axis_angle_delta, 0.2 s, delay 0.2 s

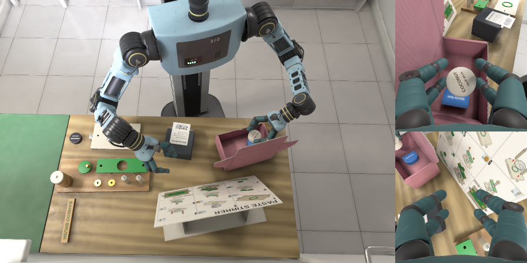R 440 -237 228, 42 51 -75, 77 -64 -1, 44, tips 19 -30 131, 19 30 131, -19 30 131, -19 -30 131. L 408 131 137, 11 -82 -56, -99 -13 0, 41, tips 19 29 131, 19 -28 131, -19 -31 131, -19 31 131. Base. Camera 716 -212 1136, -36 12 -93, 30 96 0

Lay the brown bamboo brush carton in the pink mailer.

right position: 2.6 -12.1 -1.8; rotation: -0.01 -0.03 -1.00 15.6; gripper: 4.4; index: 0.0 0.0 0.0; middle: 0.0 0.0 0.0; ring: 0.0 0.0 0.0
left position: 1.0 -9.0 -0.5; rotation: 0.43 -0.02 -0.90 9.1; gripper: 4.1; thumb: 0.0 -0.1 0.0; index: 0.0 0.0 0.0; middle: 0.0 2.9 -0.9; ring: 0.0 -2.9 -0.9
base: 0.0 0.0 0.0
